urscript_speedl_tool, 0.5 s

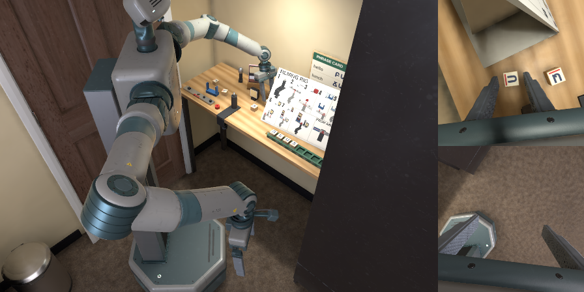R 43 964 521, 8 100 -2, -27 0 -96, 128. L 237 1197 1608, 13 97 -22, -84 0 -54, 50. Base. Camera 1249, -3 70 71, 100 4 0

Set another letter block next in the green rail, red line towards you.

speedl(in_tool([0.000, 0.000, 0.000, 0.00, 0.00, 0.00]), a=5) # right
rq_move(0) # right
speedl(in_tool([-0.007, 0.000, 0.028, 0.01, 0.00, 0.00]), a=5) # left
rq_move(235) # left
set_base([0.000, 0.000, 0.000])
